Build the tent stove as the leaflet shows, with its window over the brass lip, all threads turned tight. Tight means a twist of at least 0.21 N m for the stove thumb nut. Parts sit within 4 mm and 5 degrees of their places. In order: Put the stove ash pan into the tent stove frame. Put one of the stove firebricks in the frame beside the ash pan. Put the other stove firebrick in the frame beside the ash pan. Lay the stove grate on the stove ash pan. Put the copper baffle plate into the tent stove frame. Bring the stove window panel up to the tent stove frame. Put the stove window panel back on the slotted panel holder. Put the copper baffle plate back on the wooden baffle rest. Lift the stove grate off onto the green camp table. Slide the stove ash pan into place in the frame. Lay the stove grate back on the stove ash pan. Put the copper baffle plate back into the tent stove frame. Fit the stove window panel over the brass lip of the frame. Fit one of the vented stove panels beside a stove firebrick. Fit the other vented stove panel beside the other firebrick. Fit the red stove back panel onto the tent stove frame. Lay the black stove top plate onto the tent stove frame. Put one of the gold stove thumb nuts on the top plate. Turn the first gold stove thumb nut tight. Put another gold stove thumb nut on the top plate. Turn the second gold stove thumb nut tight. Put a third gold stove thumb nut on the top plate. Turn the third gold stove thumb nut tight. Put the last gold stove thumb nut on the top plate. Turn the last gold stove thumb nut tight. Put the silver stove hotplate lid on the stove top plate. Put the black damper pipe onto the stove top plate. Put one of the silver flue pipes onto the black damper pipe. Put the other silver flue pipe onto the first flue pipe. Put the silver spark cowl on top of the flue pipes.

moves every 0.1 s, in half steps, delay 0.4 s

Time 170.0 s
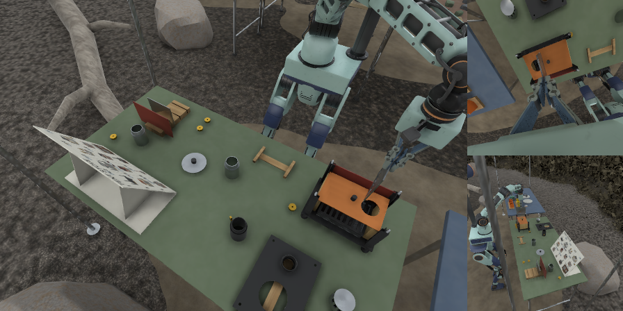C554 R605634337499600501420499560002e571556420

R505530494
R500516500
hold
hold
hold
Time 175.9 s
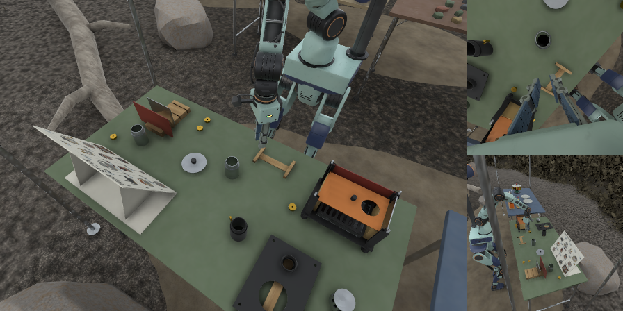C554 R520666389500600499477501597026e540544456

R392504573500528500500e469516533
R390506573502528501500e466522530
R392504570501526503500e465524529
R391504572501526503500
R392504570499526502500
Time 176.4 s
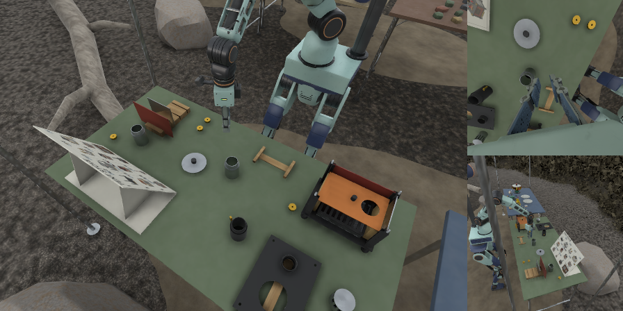C554 R491667409500600499504501600026e532546467

R389506571500526500500
R388506572500524500500
R392506570499522502500e456552524
R393504571501520503500e456558524
R394504569501518503500
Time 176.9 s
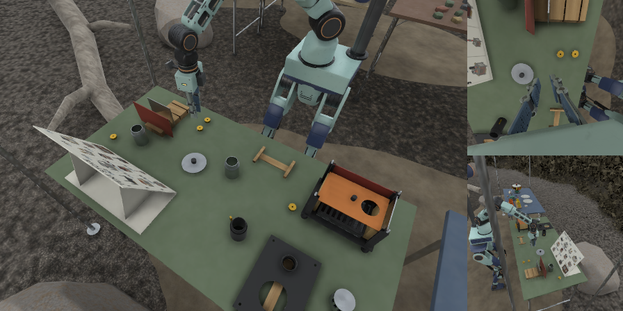C554 R461668428500600499529501596026e522553475

R402504562499516502500
R418504554499514502500
R438502542502510501500
R457502527502506501500
R475502514501504503500
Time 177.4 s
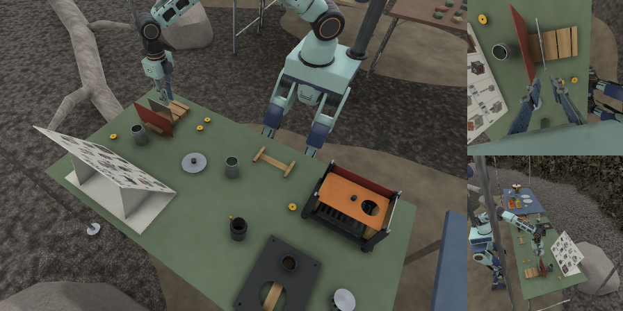C554 R432670447500600499547500588026e509569480

R489500508
hold
hold
hold
hold
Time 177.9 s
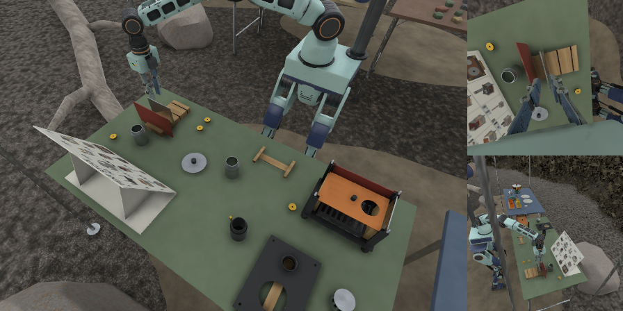C554 R420670456500600499553500585026e502584480

R503516504
R504536509500502500500
R503552508
R501556503
R500550500
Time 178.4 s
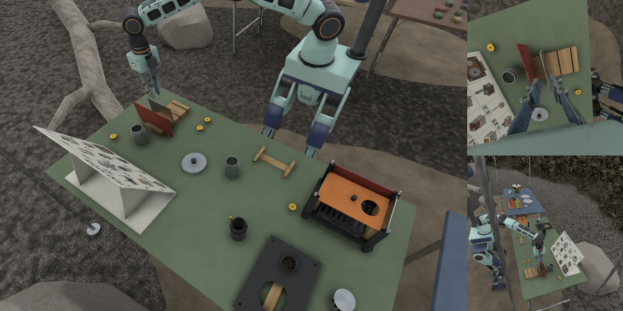C554 R419670456499600500553501585026e502583480

R500538500
R500518500500500500500
hold
hold
hold
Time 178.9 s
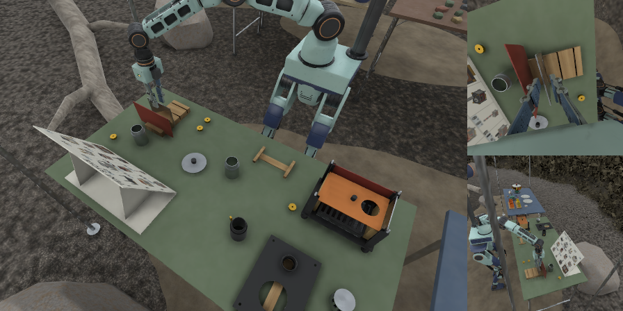C554 R420683457500600500554500584026e501587481

R500500500500500500474
hold
hold
hold
hold
hold
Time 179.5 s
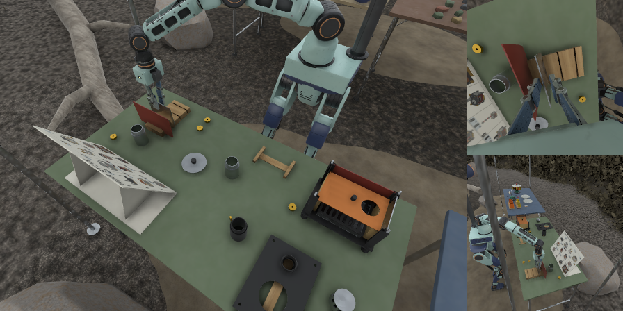C554 R420685457500600500554500584014e501589481

R500490500
R500472500
R500448500
R505426498
R523422485500496500500e521444507
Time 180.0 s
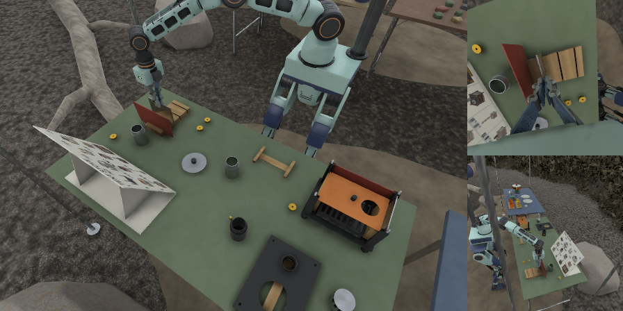C554 R420685457500600500554500584002e501589481

R552434466500490500500e533424506
R577452448500484500500e543414500
R598462434501478498500e550414495
R608470427501474498500
R608474427501472498500
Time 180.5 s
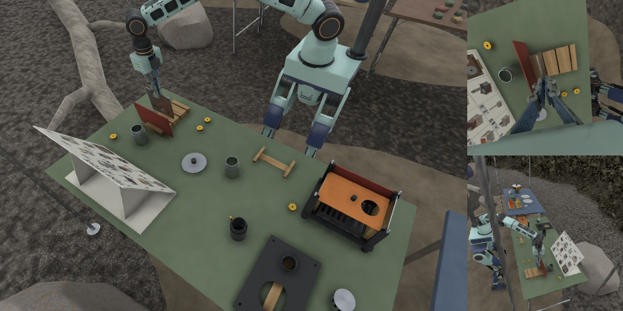C554 R423669455499600500552501585002e504580481

R610474427499470497500
R607474429499468497500
R609474428499466497500e547454488
R607474429501466498500e544460489
R607474429500464500500
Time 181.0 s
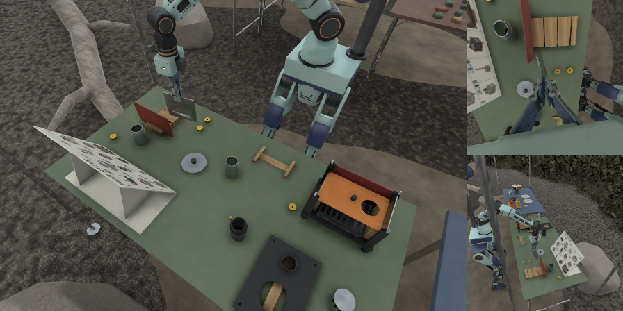C554 R450661437499600500532500595002e518557479

R608472427498462499500
R608472427499462497500
R605474428501464498500
R608474427501464498500e533484479
R609474428500462500500e528488481
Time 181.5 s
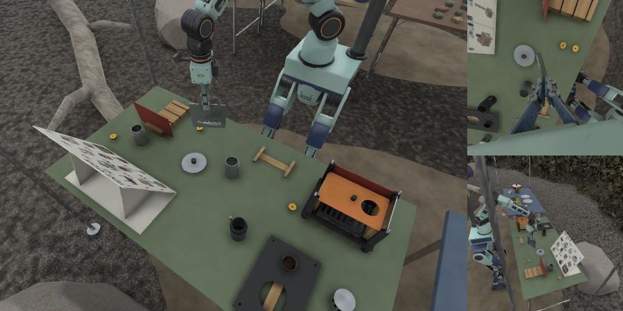C554 R479654418499600500500500600002e531544475

R607474429498462499500
R605474428499464497500
R605474428499464497500
R608474427500464500500
R606474431500466500500e514504464
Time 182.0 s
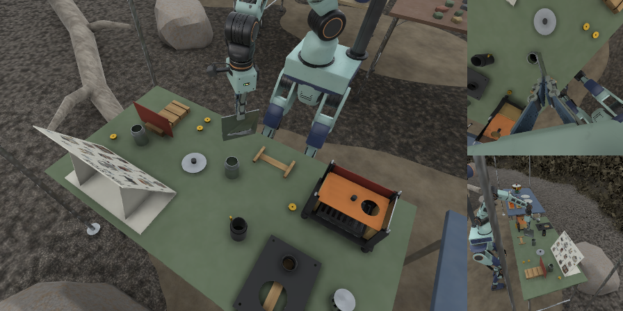C554 R509648398499600500465499594002e542538470

R608474427498468499500e508510459
R603474427498470499500
R607474429498470499500
R606474431498472499500
R603476432499476497500
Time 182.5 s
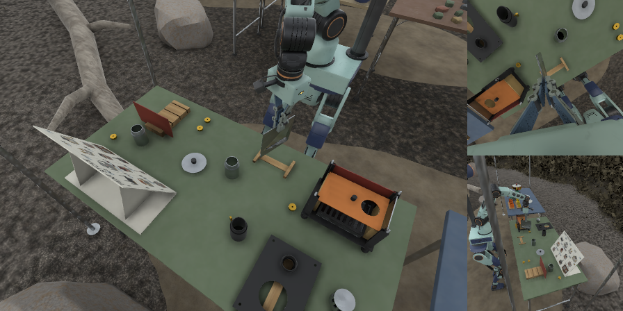C554 R538641379499600500436499577002e548538460

R589490438500480500500e512528438
R571516451500486500500
R543534470498492499500
R517536489
R503524499
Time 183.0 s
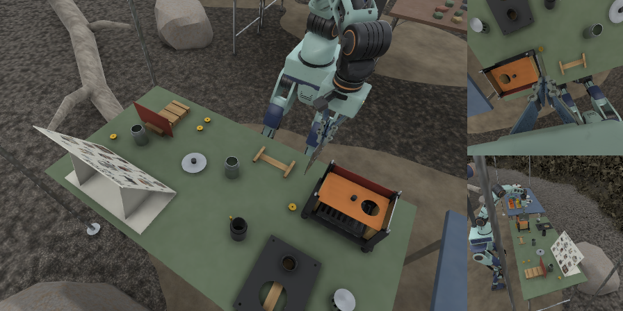C554 R566635360500600500419500559002e553542446

R499510502
hold
hold
hold
hold
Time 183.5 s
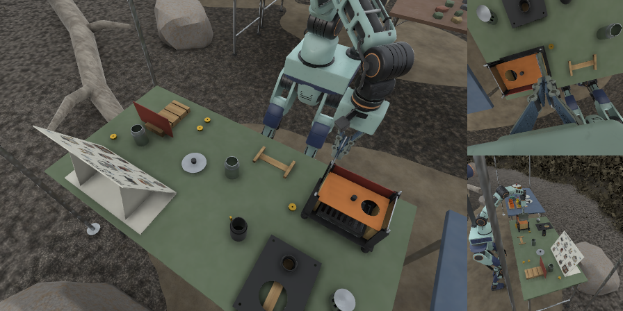C554 R574642355500600500416500554002e554547437

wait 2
R499506502
R496516503501498498500
R496522503
R499524502
R502524501
R502524501
R500528500
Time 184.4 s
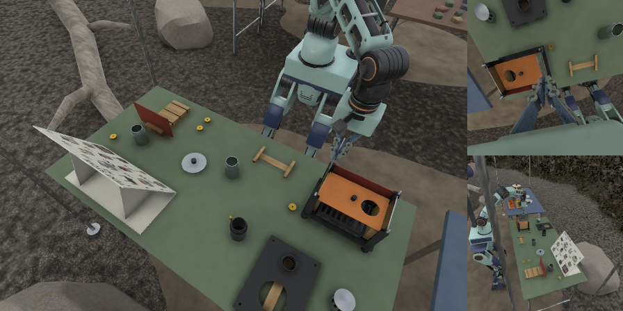C554 R574645355500600500416500554002e553548436

R498536499
R500552500e487522482
R502568501
R500576500
R500574500
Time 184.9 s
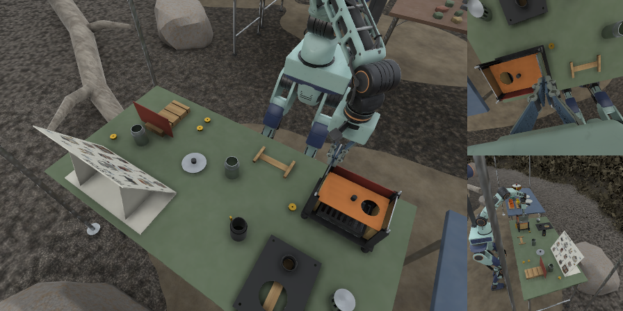C554 R574652355500600500416500554002e552550434

R501564503
R499548502500502500500
R500534500
R500524500500500500500
R500512500
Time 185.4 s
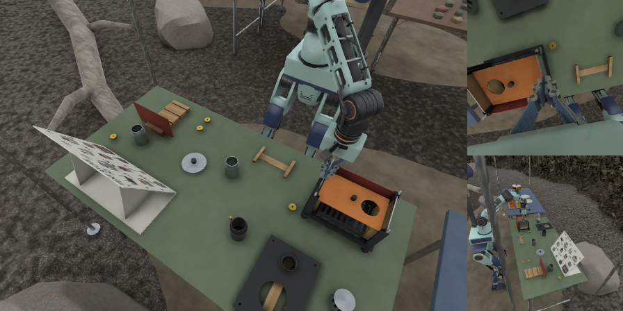C554 R574672355500600500416500554002e550557428

hold
hold
R499504502500500500520
hold
hold
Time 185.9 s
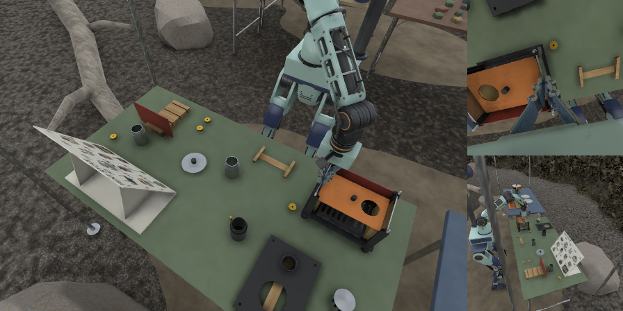C554 R574678355501600500416500554002e550561424

R500500500
R500500500
hold
R500490500
R500474500e496492512
R496452503e496482521
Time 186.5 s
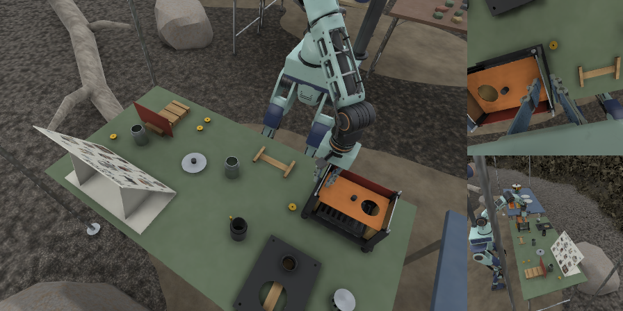C554 R574679355501600500416500554026e550561424

R490432506e500468531
R471436521500504500500e494462542
R442460546500514500500e482460556
R416486567500522500500e476464564
R404500576500528500500e474468568
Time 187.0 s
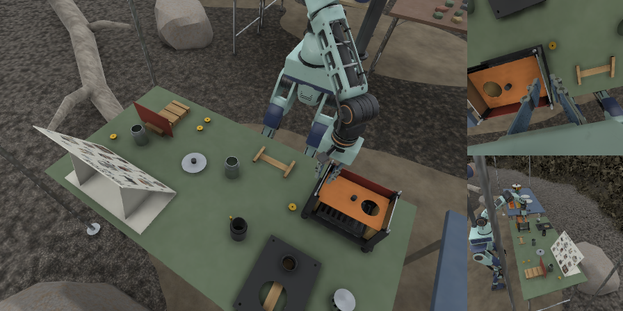C554 R573672355501600500416500554026e549559427

R400508579502530501500
R398510580503534499500
R397510582502536501500
R398510580502536501500e483484559
R397510582502536501500e480490555
